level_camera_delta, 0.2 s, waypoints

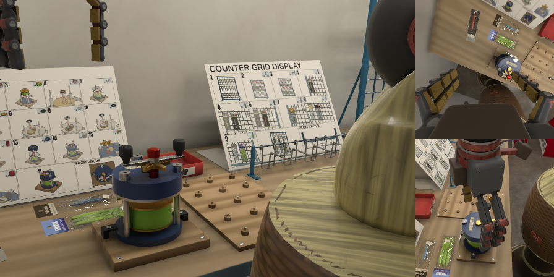R -211 68 603, 0 100 0, 57 0 82, 130. Camera 385, 1 28 96, 100 -2 0

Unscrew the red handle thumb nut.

R523508507500556500460
